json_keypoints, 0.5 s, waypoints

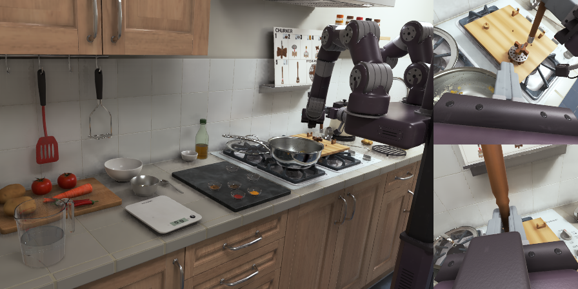R 530 -265 254, 99 -16 -1, -16 -99 -1, 15. L 475 -112 203, 52 -64 -57, -77 -64 2, 0. Base. Camera -563 1349 603, 72 -63 -29, -64 -77 6
{"right": {"points": [411.6, -245.9, 254.6, 532.8, -248.1, 254.1, 527.2, -282.3, 253.6]}, "left": {"points": [412.9, -35.4, 272.2, 467.0, -118.2, 203.6, 482.4, -105.4, 203.3]}, "base": [0.0, 0.0, 0.000]}

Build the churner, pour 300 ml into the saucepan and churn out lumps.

{"right": {"points": [405.2, -234.4, 233.3, 524.2, -236.8, 253.4, 520.8, -263.1, 253.3]}, "left": {"points": [410.9, -35.5, 267.7, 465.6, -117.9, 199.0, 481.0, -105.1, 198.7]}, "base": [0.1, 0.0, 0.000]}
